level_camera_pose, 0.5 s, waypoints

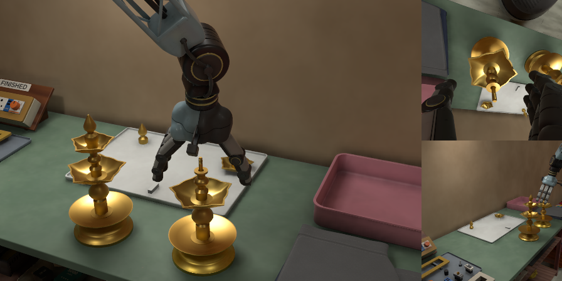R -27 562 947, -2 97 25, -97 -7 21, 151, tips 0 -89 177, 30 86 178, 0 85 179, -30 86 178. Base. Camera 780, -1 46 89, 100 2 0
R493641487498597525403493521151t500500500i500500500m500500500r500500500 B500500500

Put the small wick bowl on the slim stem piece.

R499641511495598518400495499124t500515500i500486499m500487499r500486499
